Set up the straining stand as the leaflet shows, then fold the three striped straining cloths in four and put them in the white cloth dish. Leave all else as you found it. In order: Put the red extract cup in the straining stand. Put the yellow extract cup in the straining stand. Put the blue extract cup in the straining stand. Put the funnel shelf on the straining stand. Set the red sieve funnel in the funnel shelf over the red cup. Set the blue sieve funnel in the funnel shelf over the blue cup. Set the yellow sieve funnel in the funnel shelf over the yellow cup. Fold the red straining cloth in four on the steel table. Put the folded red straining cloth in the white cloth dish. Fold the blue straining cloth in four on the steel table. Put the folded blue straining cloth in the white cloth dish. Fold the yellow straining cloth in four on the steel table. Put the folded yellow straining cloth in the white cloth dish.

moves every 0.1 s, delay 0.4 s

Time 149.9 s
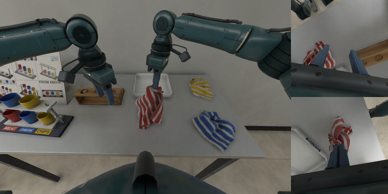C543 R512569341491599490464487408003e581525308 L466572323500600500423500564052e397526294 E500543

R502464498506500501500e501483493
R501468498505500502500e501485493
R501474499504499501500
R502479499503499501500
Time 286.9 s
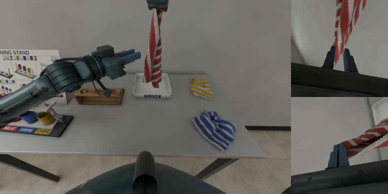C543 R516504363518538591485592465002e568473272 L495539345574500567433500574021e389565283 E500543

Re498485505 Le501494493
Re497483506 Le501493493
Re497483506 Le501493492
Re496483506 Le501493492
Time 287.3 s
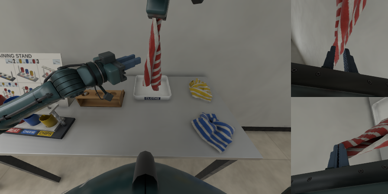C543 R516509363518537591485592465002e568474273 L495544345574500567433500574021e388568281 E500543

Re496484506 Le502493492
Re497485506 Le502493493
Re497486506 L500500501e502493493
Re497489505 Le502494494
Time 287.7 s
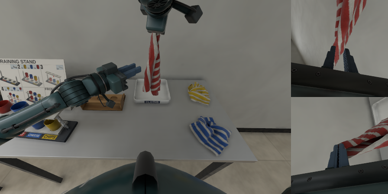C543 R516518363518537591485592465002e567476275 L495553344574500567433500574021e389574278 E500543

R500500500e497491504 Le501495496
Re498493503 L500499500
hold
R500499500
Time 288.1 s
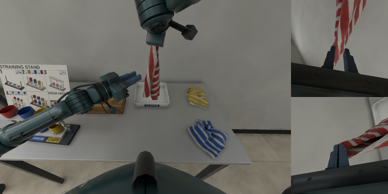C543 R516526363518537591485592465002e565477278 L495561345574500567433500574021e389579274 E500543

hold
hold
hold
R500500499498502500500e500501503 L499499499
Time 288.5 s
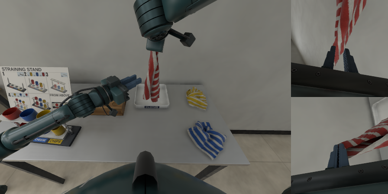C543 R516529363518538591485592465002e565477279 L495564345574500567433500574021e390580273 E500543

R500500498496504501500e502504506
R501501497495506502500e503506509 L498499498500501500500
R502501496493507502500 L497499497500502500500
R502501495491509502500 L497499496500503500500
R501502494490511503500 L496499496500503500500
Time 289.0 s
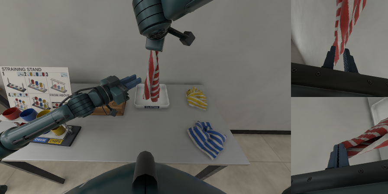C543 R516529363520539590484592463002e565477279 L495563344574500567433500574021e390580273 E500543

R500502493489512504500 L496498496500503500500
R501502493488512504500 L496499495500504500500
R501502493488512504500 L496498495500504500500
R501501493488512504500 L496498496500503500500
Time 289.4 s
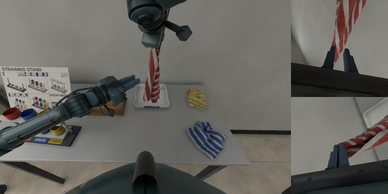C543 R517529361529551581476586455002e564479282 L493563343576500565435500576021e387578272 E500543

R501501492488513504500 L497499495500503500500
R501502492490513504500 L497499496500503500500
R501502493492514504500 L498499496500503500500
R501501494493514505500 L500499497500503500500
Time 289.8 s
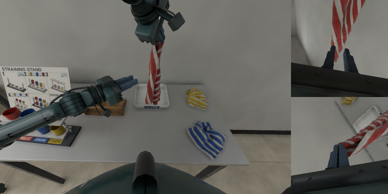C543 R517530358539566564461575446002e560481285 L492562341579500561439500579021e384573270 E500543

R502502495494515506500e491505504 L501499497
R503502494494515506500e489502501 L500500497500502500500
R502501494494515505500e490504503 L500499496500503500500
R501501494494516505500e492507506 L500499497
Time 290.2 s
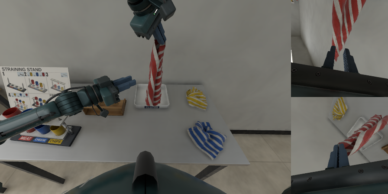C543 R517531354545577544445564445002e556484288 L491562339582500557443500582021e381569269 E500543

R501502495494516506500e494508507 L501499498500502500500
R501502495494515506500e495508506 L501500497500503500500
R501501494494515505500 L500499497500503500500
R501501494494515505500 L500499497500502500500
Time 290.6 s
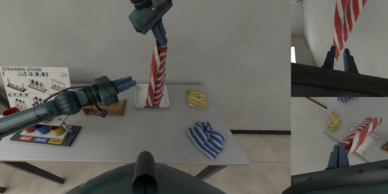C543 R518532352546585526428553455002e551486290 L491562338584500554446500584021e380567270 E500543

R500501494494515506500 L500499497500502500500
R500501494494515506500 L501500496500503500500
R500501494494516505500 L501499497
R500501495494515505500e496506503 L500500497500502500500
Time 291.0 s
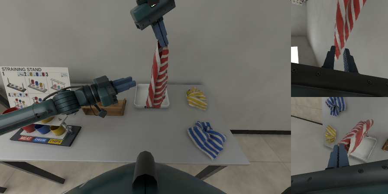C543 R518532349543590507415543469002e549490293 L491561337586500551449500586021e379564270 E500543

R500502494493515506500e493501499 L500499497500503500500
R500501494494516506500e492497496 L500499497500503500500
R500500495495516506500e495497497 L501499497
R500499495495515506500e500498499 L502500497500502500500
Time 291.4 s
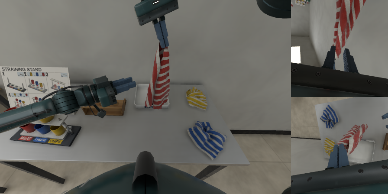C543 R518533346534593489406533487002e548494296 L491561335588500548452500588021e379561270 E500543

R500500495495515507500 L503500497
R501501495496516507500 L503499498500502500500
R502501495496516507500e523501504 L503499497
R502500495496515507500e525503505 L503499498500501500500
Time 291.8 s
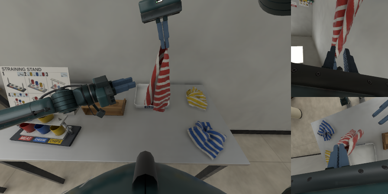C543 R518533344521594474403524507002e545493295 L491561334589500545455500589021e378559270 E500543

R501500495495515507500e526503504 L503499498500502500500
R501500495495515507500e527503503 L503499498
R501501496496515507500e528503502 L502500498500501501500
R501500496496515507500e529504500 L503500497500502500500
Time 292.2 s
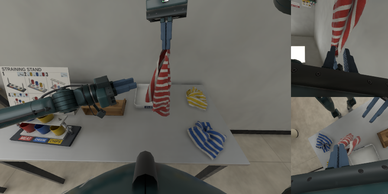C543 R519533342503593465405514529002e552493296 L492560333590500543457500590021e378557271 E500543

R501499496496515507500e529505500 L503499498
R501500496496516507500e530507499 L503499498500501500500
R501500497496516508500e530507498 L502499498500502500500
R501499497496515508500e530508497 L502499497500502500500
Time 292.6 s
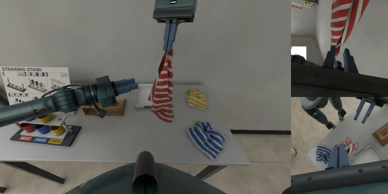C543 R519534340485590460413507549002e564495298 L494560332591500540460500591021e378556272 E500543

R501499497496515507500e530510497 L502500498
R501500497496514506500 L503500498500501500500
R501500498496513506500e525512497 L503499498500502500500
R501499499497511505500 L502499498
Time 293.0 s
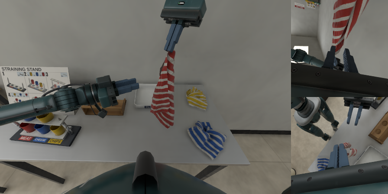C543 R520533338465585460427502568002e577497297 L495560331593500538462500593021e379555273 E500543

R502500499497510504500e519511497 L502500499
R501499498498508504500 L501500499500501500500
R501500499499506503500e512508498 L501500499
R500500500499504502500
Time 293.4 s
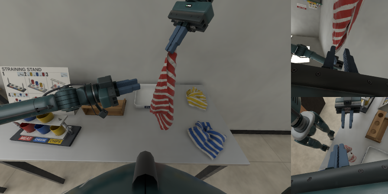C543 R520533337449578464443500582002e589502296 L496559330593500536464500593021e379554274 E500543

hold
hold
hold
hold
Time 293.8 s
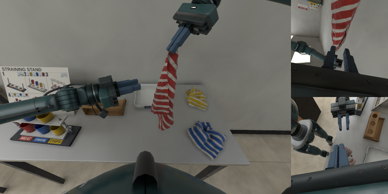C543 R521533337442575468452500588002e596506294 L497560329594500535465500594021e379554274 E500543

hold
hold
hold
hold
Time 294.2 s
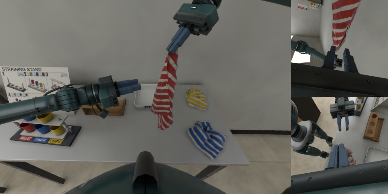C543 R521533337441574468453500588002e597506294 L497560329594500535465500594021e379554274 E500543

hold
hold
hold
hold
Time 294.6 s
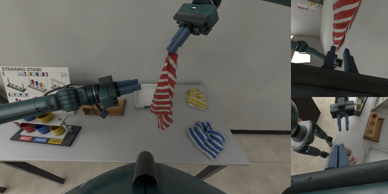C543 R521533337441574468453500588002e596506294 L497560329594500535465500594021e379554274 E500543

hold
hold
hold
hold
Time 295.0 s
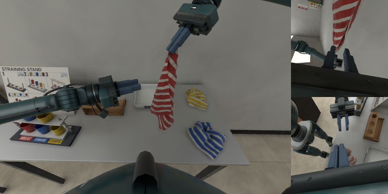C543 R521533337441574468453500588002e596506294 L497560329594500535465500594021e379554274 E500543

hold
hold
hold
hold
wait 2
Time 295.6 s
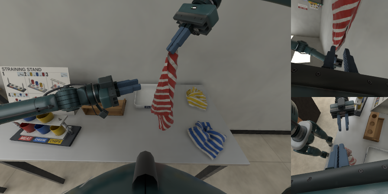C543 R521533337441574468453500588002e596506294 L497560329594500535465500594021e379554274 E500543

hold
hold
hold
hold
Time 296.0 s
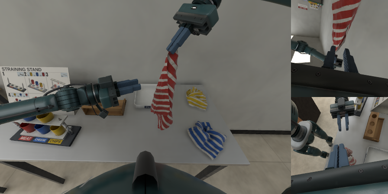C543 R521533337441574468453500588002e596506294 L497560329594500535465500594021e379554274 E500543

R500500500500499499500e499504502 L501499500
R500500500501497499500e498506505 L502498501
R500500501502495499500e495505506 L502497501
R499500501502493498500 L503497502500500500497
R499500501502491498500e488505510 L504497502
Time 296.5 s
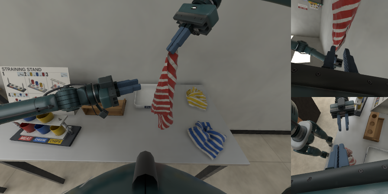C543 R521533337441575468453500588002e596506294 L497559329594500535465500594021e379554274 E500543

R499500501502489497500 L504496503500499500500
R499501502503488497500e484504510 L505495504
R498500502504487497500 L506494503500499500500
R499500501503487496500 L506494503
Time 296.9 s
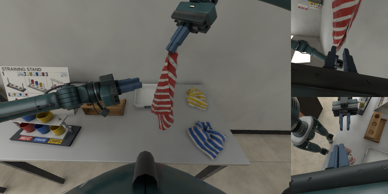C543 R520533337446577465445499583002e594508297 L498558330594500535465500594018e380553276 E500543

R499500501503487496500 L505494503500499500500
R499500502503488497500 L505494504
R499500502503489497500 L505495503
R500500502503490498500 L504496503500499500500
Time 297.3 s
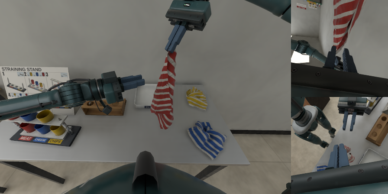C543 R520533338457581460430498571002e587510301 L500556331593500537463500593018e382554278 E500543

R499500501502491498500 L503496502
R499500501502493498500 L503497502
R500500501501494498500 L503497501
R500500501501495499500 L502498501
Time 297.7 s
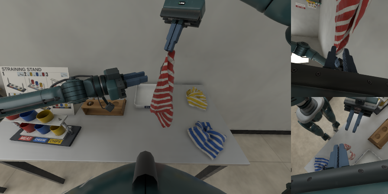C543 R520533339469585457418499558002e579509303 L502553333593500537463500593018e383553280 E500543

R500500501501497499500e495495499
Re498495498 L500500501
hold
hold
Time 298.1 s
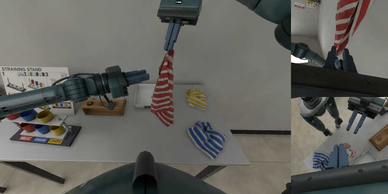C543 R520533339476586456413500549002e574508304 L504552334593500538462500593018e384553282 E500543

hold
hold
hold
hold
